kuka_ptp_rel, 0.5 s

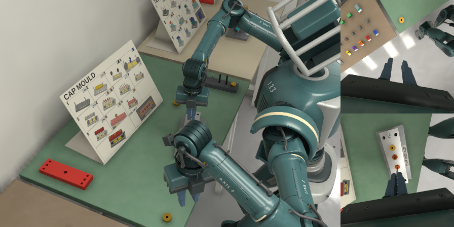R joints 109 7 -104 100 -73 76 -16, 374 43 142, 0 0 -100, -97 -25 0, 4. L joints 72 112 -40 117 113 -116 -33, 220 480 301, 0 0 -100, -72 -70 0, 24. Torso joints 399. Base. Camera 61 967 1046, 29 -68 -68, -92 -40 1

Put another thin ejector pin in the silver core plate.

R: PTP_REL {A1 -0.57, A2 -0.09, A3 -0.54, A4 0.27, A5 -0.71, A6 -0.61, A7 0.35}
R: GRIP(0.0)
L: PTP_REL {A1 0.01, A2 0.03, A3 -0.06, A4 -0.04, A5 -0.02, A6 0.03, A7 -0.08}
